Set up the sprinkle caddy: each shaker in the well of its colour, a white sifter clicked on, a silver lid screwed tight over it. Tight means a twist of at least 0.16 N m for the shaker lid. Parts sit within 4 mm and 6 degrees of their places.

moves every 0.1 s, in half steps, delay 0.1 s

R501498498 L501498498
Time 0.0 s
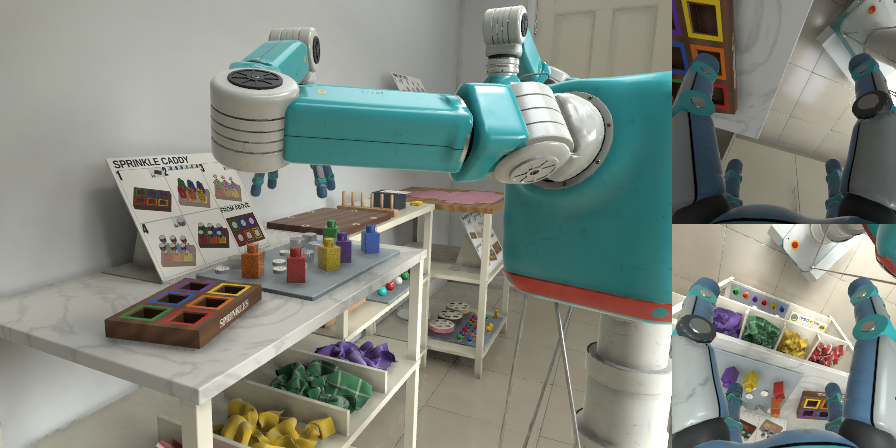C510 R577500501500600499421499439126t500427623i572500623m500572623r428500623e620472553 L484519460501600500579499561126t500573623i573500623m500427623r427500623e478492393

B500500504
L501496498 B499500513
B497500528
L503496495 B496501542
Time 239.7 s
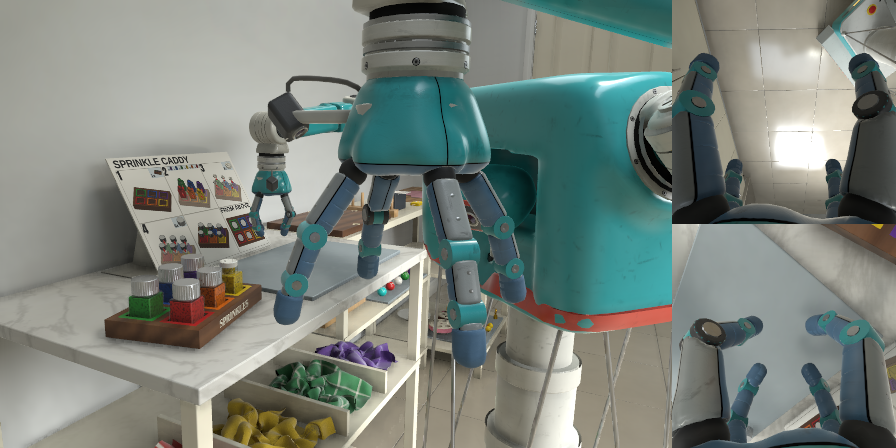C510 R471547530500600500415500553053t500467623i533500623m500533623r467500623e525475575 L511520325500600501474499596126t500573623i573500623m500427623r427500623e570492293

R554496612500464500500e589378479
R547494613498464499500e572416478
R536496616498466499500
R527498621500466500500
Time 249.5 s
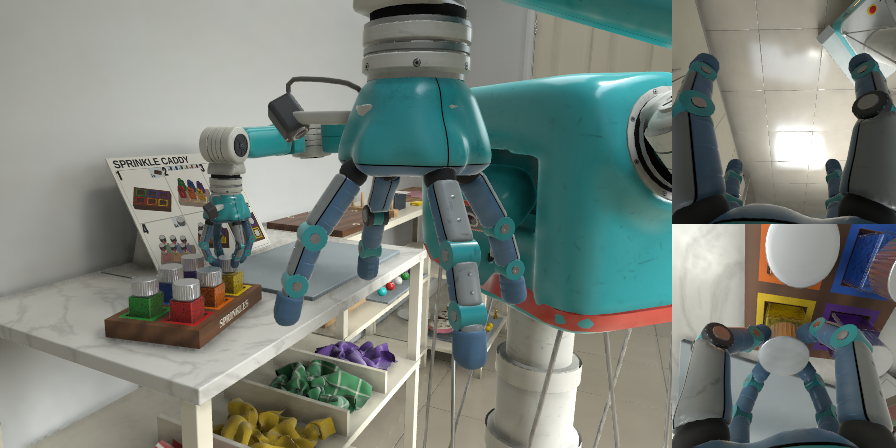C510 R449555486500600500464500593034t500476622i523500622m500524622r476500622e486499548 L511520325500600501474499596126t500573623i573500623m500427623r427500623e570492293

R500498500500600500500i468501480r533501479e500498500
R502496501500588500500i468501480r533501479
R502496501500554500500i468501480r533501479
R502496501502520501500i468501480r533501479
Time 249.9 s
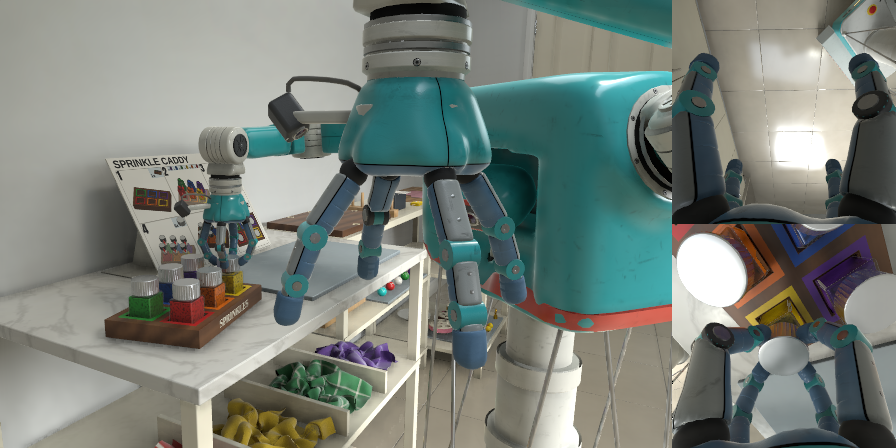C510 R449555486501600500514500599034t500476622i523500622m500524622r476500622e486499548 L511520325500600501474499596126t500573623i573500623m500427623r427500623e570492293

Ri468501480r533501479
Ri468501480r533501479
Rt500518492i474501487m500474487r526501486
R502496501499496502500t500506498i490500497m500490497r510500497
R502496501499492502500t500499500i501500500m500501500r499500500
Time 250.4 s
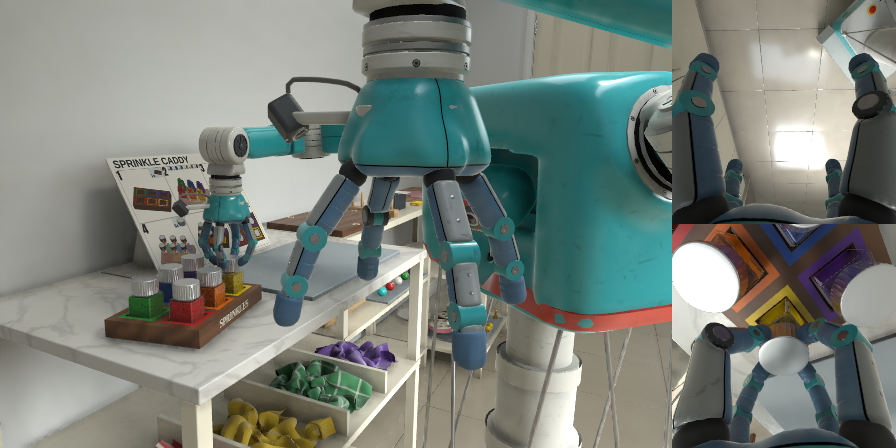C510 R449555486500600500515500599035t500476622i524500622m500524622r476500622e486499548 L511520325500600501474499596126t500573623i573500623m500427623r427500623e570492293

R502496501500474500500t500498500i502500500m500502500r498500500
R500496500501454498500t500497500i503500500m500503500r497500500
R500496500500430500500t500496500i503500500m500503500r497500500
R502496501500408500500t500494500i506500500m500506500r494500500
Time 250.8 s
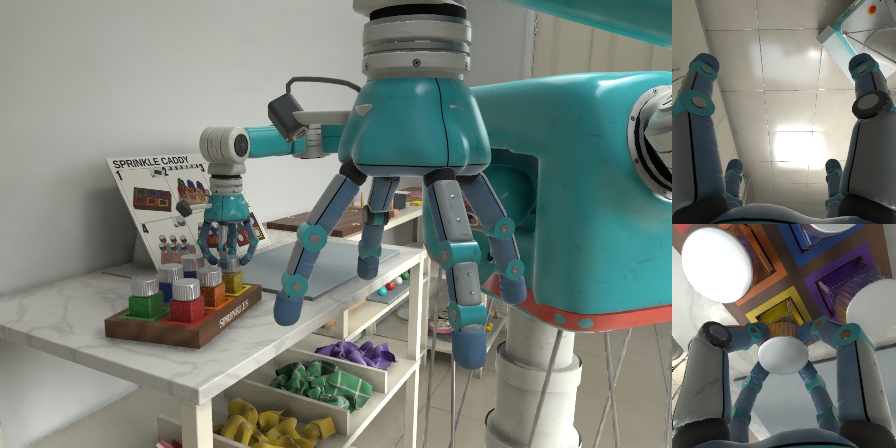C510 R449555486500600500481500598042t500472622i527500622m500527622r472500622e486499548 L511520325500600501474499596126t500573623i573500623m500427623r427500623e570492293

R502496501500400500500i506500500r494500500
R502496501500398500500t500496501i505500501m500505501r495500501
R500496500500398500500r498500501e501492503
R502496501500396500500
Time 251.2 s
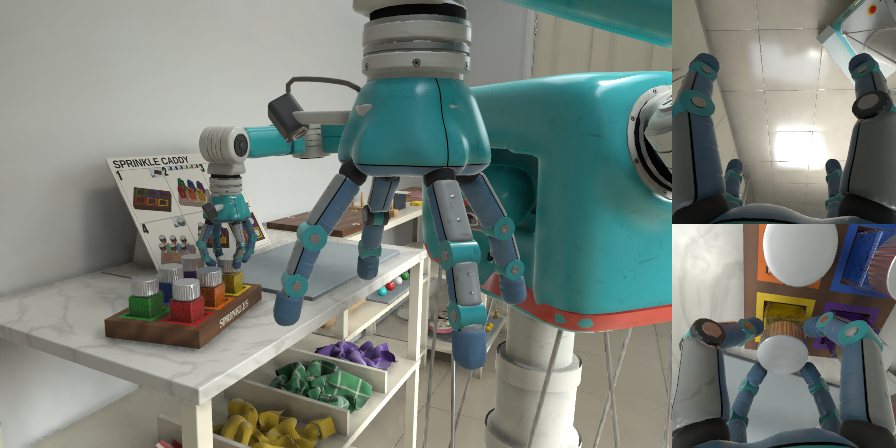C510 R449555486500600500419500558053t500467623i533500623m500533623r466500623e486498548 L511520325500600501474499596126t500573623i573500623m500427623r427500623e570492293

R502496501500398500500i501500500
R502496501500396500500
R500496500500396500500
R503496499500398500500
